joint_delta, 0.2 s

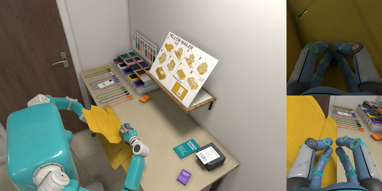R joints 41 36 -27 101 -66 55 -109, 450 -41 997, -3 99 -14, 82 -6 -57, 12, tips 0 -13 123, 13 0 123, 0 13 123, -13 0 123. L joints 33 40 -53 134 -164 59 -96, 400 40 873, 60 -63 -49, -75 -24 -62, 11, tips 0 13 124, 12 0 123, 0 -12 123, -7 0 121. Torso joints 388. Base. Camera 196 -763 1900, 36 67 -65, 88 -47 0

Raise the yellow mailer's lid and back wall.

R494497501503500500489501t500499500i500500500m500500500r496500501 L499503499474507480495505t500501500i500500500m500495502r451500508 B500500500
